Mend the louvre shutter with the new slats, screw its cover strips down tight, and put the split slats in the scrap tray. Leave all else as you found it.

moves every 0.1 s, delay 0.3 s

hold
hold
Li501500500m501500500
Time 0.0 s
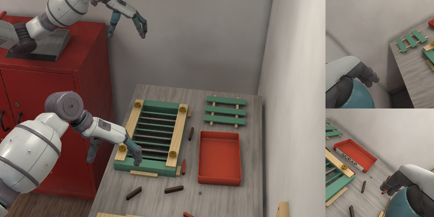C538 R459737486500600500600500501119t521486652i530630654m506630655e370716395 L457729668500600501400500498119t521513652i530370654m506370654e338740673

Li503500500m502500500
Lm503500500
Li503499500
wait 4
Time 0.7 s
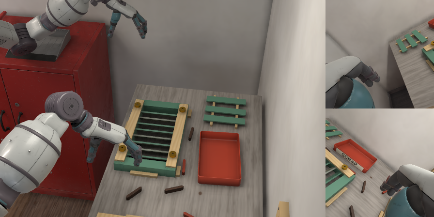C538 R459737487500600500600500501119t521486652i530630654m506630655e370716395 L457729668500600501400500498119t521514652i534370653m509370654e338740673

hold
Ri501500500m501500500
Ri503500500m502500500
Rm503500500
Ri503501500
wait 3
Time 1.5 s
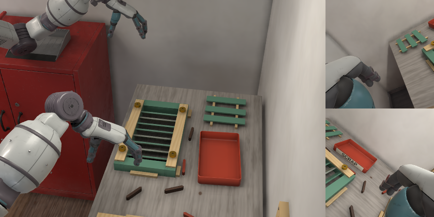C538 R459737487500600500600500501119t521486652i533630654m509630655e370716395 L457729668500600501400500498119t521514652i534370654m509370654e338740673

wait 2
R500501502501500500500
R499502505503501501500
R498503509505501502500e500500500
R497504513508501502500e500498499
R497504517510502502500e500498499
R495506520512503504500e500500500
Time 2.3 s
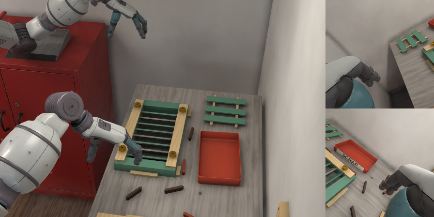C538 R459737488499600503600501501119t521486652i534630654m509630655e370716395 L457729668500600501400500498119t521514652i534370654m509370654e338740673

R494505523514503505500e500500500
R492506526516504506500e499500500
R491506530519505508500e499501500
R490504532521506509500e499500500
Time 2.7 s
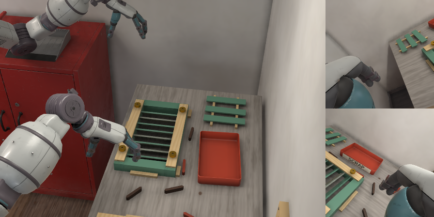C538 R457739496495598517600505498119t521486652i534630654m509630655e370716395 L457729668500600501400500498119t521514652i534370654m509370654e338740673

R489504533522507511500e499501499
R488501534524509513500e499500499
R488498536525510515500e499500500
R488495536527511517500e499500500
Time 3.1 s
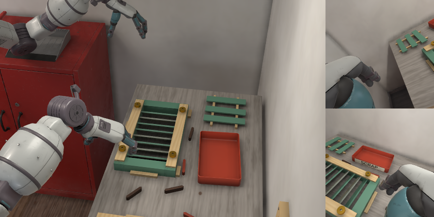C538 R453741509487590542598517494119t521486652i534630654m509630655e370716395 L457729668500600501400500498119t521514652i534370654m509370654e338740673

R488493535528513520500e499500499
R488493533528514523500e499501499
R491488531529515526500e499501500
R494486529530516528500e499500500
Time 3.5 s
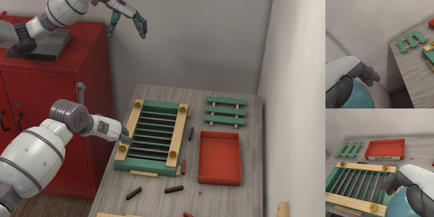C538 R447739525478565573591541491119t521486652i534630654m509630655e370716395 L457729668500600501400500498119t521514652i534370654m509370654e338740673

R497485525530518531500e499500499
R500485521529519534500e499501499
R504485517529519536500e499501500
R509487512529520538500e499500500
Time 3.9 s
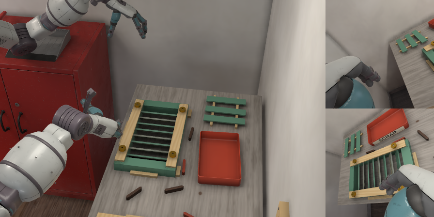C538 R444732539480522595567574497119t521486652i534630654m509630655e370716395 L457729668500600501400500498119t521514652i534370654m509370654e338740673

R514490507529520541500e499500500
R518495502529520543500e499501500
R521498498529521543500e499501500
R522503494529521544500e499501499
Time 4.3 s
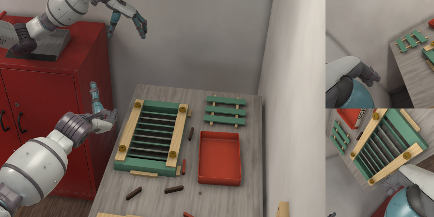C538 R447724545508478597523595520119t521486652i534630654m509630655e369716395 L457729668500600501400500498119t521514652i534370654m509370654e338740673

R524505490530521545500e500500499
R525503488532521546500
R524497488534521545500
R521492489535520543500
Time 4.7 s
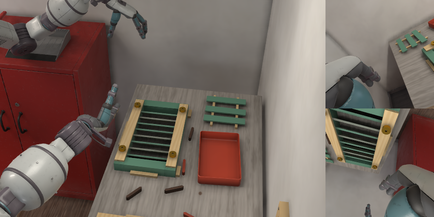C538 R458723543554461574478579558119t521486652i534630654m509630655e369717395 L457729668500600501400500498119t521514652i534370654m509370654e338740673

R517488490534520540500
R513488490533519538500
R510493490532519536500e506496503
R506501489531519535500e505498504
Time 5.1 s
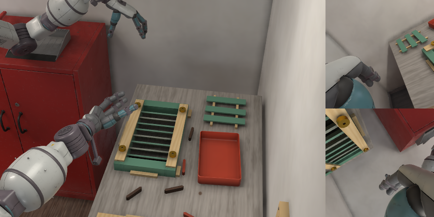C538 R469723536591481537467522592119t521486652i534630654m509630655e371716395 L457729668500600501400500498119t521514652i534370654m509370654e338740673

R502506489529519535500e506496503
R497512489526518534500e506497503
R493516490524518533500e507497503
R489520491522519532500e507496503
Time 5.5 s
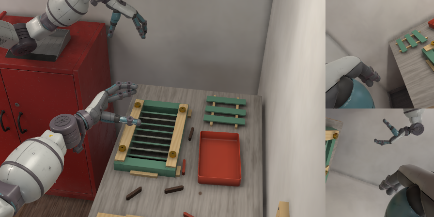C538 R473722531597521511496468595119t521486652i534630654m509630655e374714397 L457729668500600501400500498119t521514652i534370654m509370654e338740673

R485521491520519531500e507495503
R481521491517518529500e506495503
R478523492515518528500e506496503
R475522493512518526500e506496503
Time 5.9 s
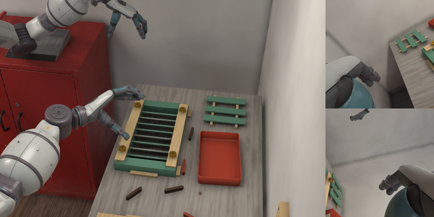C538 R469732526579561502540447575119t521486652i534630654m509630655e376712398 L457729668500600501400500498119t521514652i534370654m509370654e338740673

R474520493510517524500e506496503
R473518493508516522500e506496502
R473516492506515521500e506496502
R473514493504514519500e506496503
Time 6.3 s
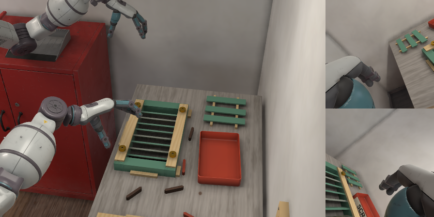C538 R459742523550586501575456550119t521486652i534630654m509630655e378711399 L457729668500600501400500498119t521514652i534370654m509370654e338740673

R474512493503513517500e505497503
R476510493502512515500e505497502
R478508494501510513500e504497502
R481507494500508511500e504497502
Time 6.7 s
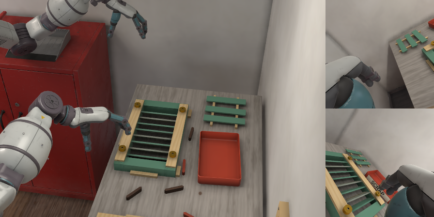C538 R446749520524597501593476529119t521486652i534630654m509630655e379710399 L457729668500600501400500498119t521514652i534370654m509370654e338740673

R484505495500507509500e504497502
R486505495499506507500e503499501
R489502497499505505500e503499502
R493501498499503504500
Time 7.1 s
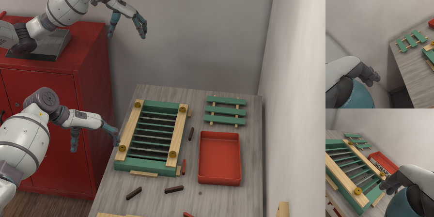C538 R437753517508600501599492515119t521486652i534630654m509630655e381709399 L457729668500600501400500498119t521514652i534370654m509370654e338740673

R496501499
R499501499500501501500
hold
R500500500
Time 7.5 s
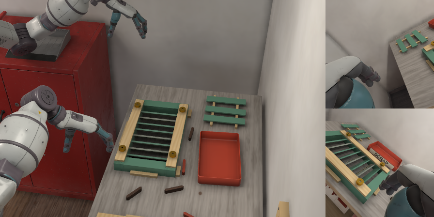C538 R433754516501600500600499509119t521486652i534630654m509630655e381708400 L457729668500600501400500498119t521514652i534370654m509370654e338740673

hold
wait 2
L501499496
L503498491e503498501
L506497484501500500500e505495502
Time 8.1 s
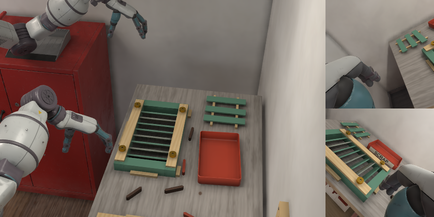C538 R432754516500600500600500508119t521486652i534630654m509630655e381709400 L457729668500600501400500498119t521514652i534370654m509370654e338740673

L508496478e506493503
L509494472501500499500e508493503
L509494466501501499500e510492503
L509495461501501499500e511490504
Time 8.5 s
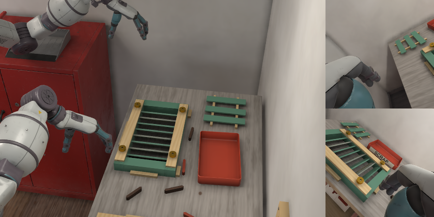C538 R432754516500600500600500508119t521486652i534630654m509630655e381708400 L459728663500600502400500498119t521514652i534370654m509370654e340738674

L508494457502500498500e512487505
L506497453e512487505
L504499450501500498500e513486505
L502500449501501498500e513484506
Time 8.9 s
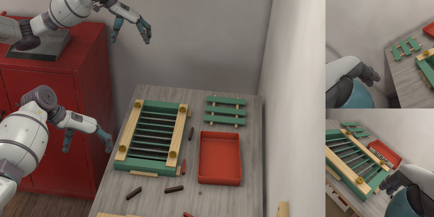C538 R432754516500600500600500508119t521486652i534630654m509630655e381709400 L463726648502600504400502498119t521514652i534370654m509370654e345734675

L498503448e512482506
L494506447500501499500e512481506
L491509449500500499500e511481507
L487513451500500499500e510481507
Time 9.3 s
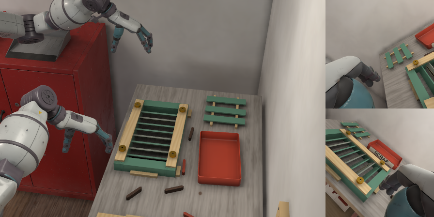C538 R432754516500600500600500508119t521486652i534630654m509630655e381709400 L464726627504600507400504499119t521514652i534370654m509370654e350727678

L483514454499500499500e509480508
L480516458e507480508
L477519461498500500500e506481508
L475519466498499500500e505480508
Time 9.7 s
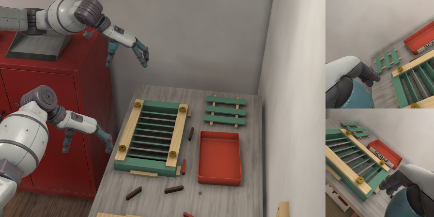C538 R432754516500600500600500508119t521486652i534630654m509630655e381708400 L459731607506600508400506498119t521514652i534370654m509370654e355719680

L473521471498499501500e504481508
L471521476498499502500e503482508
L471520480497499502500e502482508
L472520483497499502500e501483507
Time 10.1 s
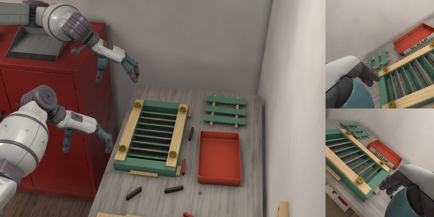C538 R432754516500600500600500508119t521486652i534630654m509630655e381709400 L449739593506600506400506497119t521514652i534370654m509370654e358712683

L473518487498498502500e501485506
L475516489498498502500e501487505
L477515492498499503500e500489505
L480513494498499503500e499490504
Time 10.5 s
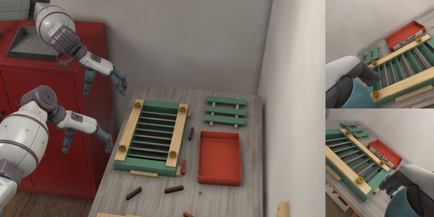C538 R432754516500600500600500508119t521486652i534630654m509630655e381709400 L438747585504600503400504495119t521514652i534370654m509370654e358705686

L483510496498499502500e499491503
L487507497499499501500e500493503
L491506498499499501500e500496502
L495502499
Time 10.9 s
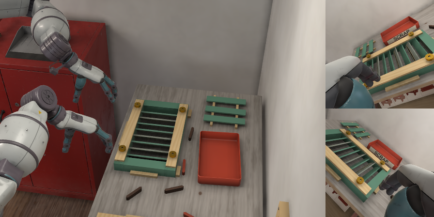C538 R432753516501600500600499508119t521486652i534630654m509630655e381708400 L429752582501600501400501493119t521514652i534370654m509370654e358701687

hold
L500501500500500501500
hold
hold
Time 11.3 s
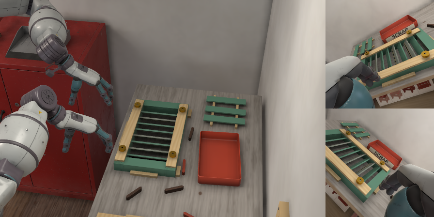C538 R432754516500600500600500508119t521486652i534630654m509630655e381709400 L426754582500600500400500492119t521514652i534370654m509370654e358700688

hold
B501501499
B503505497
B505510494
B508516490
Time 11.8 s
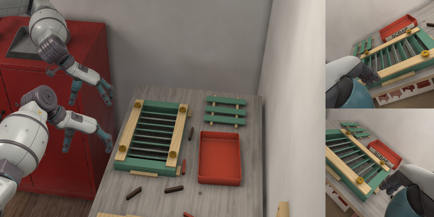C538 R432754516500600500600500508119t521486652i534630654m509630655e381709400 L427754582500600500400500492119t521514652i534370654m509370654e358700688

B511521487
B514526484
B516529482
B518533479
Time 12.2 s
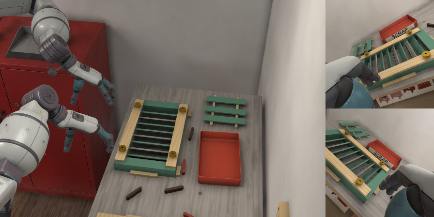C538 R434754517501600500600499506119t521486652i534630654m509630655e381709404 L430754583500600500400500494119t521514652i534370654m509370654e365700692

B519535478
L500500501 B520537476
L500500501 B521538476
B522539475
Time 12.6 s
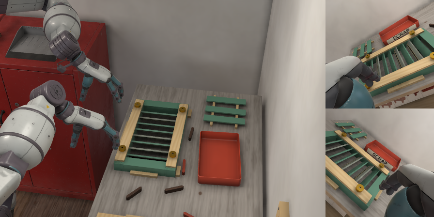C538 R440754522500600500600500501119t521486652i534630654m509630655e380709412 L439754588500600500400500499119t521514652i534370654m509370654e381700700

B522539476
B521538476
B520537477
B518534478
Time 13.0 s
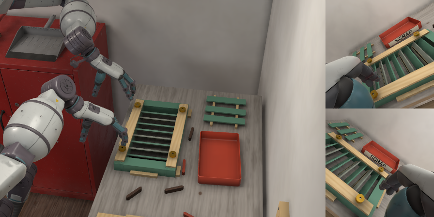C538 R447754528500600500600500494119t521486652i534630654m509630655e380709422 L451754594500600500400500506119t521514652i534370654m509370654e401700710

B517531480
B515527483
B512523486
B510519489
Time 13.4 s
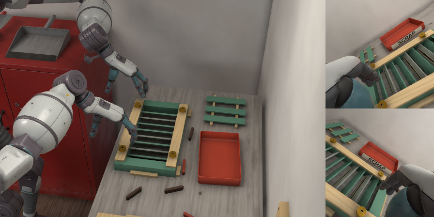C538 R454754532500600500599500487119t521486652i534630654m509630655e381709430 L462754598500600500401500513119t521514652i534370654m509370654e419700717

B507514491
B504508495
hold
hold
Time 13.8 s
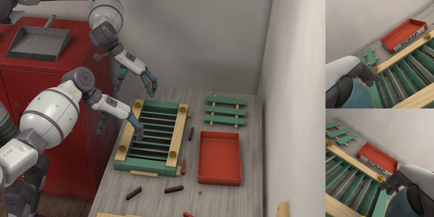C538 R459754535500600500599500484119t521486652i534630654m509630655e381709436 L470754601500600500401500517119t521514652i534370654m509370654e430700720

R499508500i500499500m500499500 L498508500i500501500m500501500
R500517502t500504501i500496501m500496500 L499516502t500496501i500504501m500504500
R500522504500499500500t500507501i500493501m500492500 L500522504t500493501i500507501m500508500
R501518503t500510501i500491501m500490500 L500519503t500490501i500509501m500510500
